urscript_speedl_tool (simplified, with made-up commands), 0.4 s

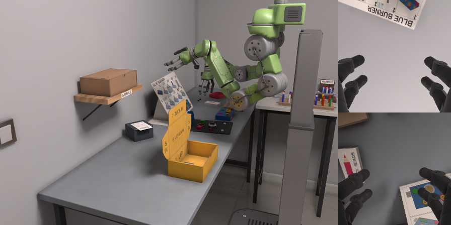R 250 538 2078, -7 100 1, -58 -3 -81, 76, tips 19 -46 147, 18 46 147, -18 46 147, -18 -46 147. L 17 263 1705, -69 35 64, -49 42 -76, 92, tips 18 54 147, 18 -54 146, -18 -54 147, -18 53 147. Base. Camera 1525, -1 31 95, 100 2 0

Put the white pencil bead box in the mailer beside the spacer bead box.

right: speedl(in_tool([-0.015, -0.203, 0.055, 0.05, 0.09, 0.00]), a=5)
right: rq_move(102)
right: set_thumb([0.000, 0.000, 0.000])
right: set_index([0.000, 0.000, 0.000])
right: set_middle([0.000, 0.000, 0.000])
right: set_ring([0.000, 0.000, 0.000])
left: speedl(in_tool([0.001, -0.002, 0.003, 0.00, 0.00, 0.00]), a=5)
left: rq_move(69)
left: set_thumb([0.000, 0.000, 0.000])
left: set_index([0.000, 0.000, 0.000])
left: set_middle([0.000, 0.000, 0.000])
left: set_ring([0.000, 0.000, 0.000])
set_base([0.000, 0.000, 0.000])
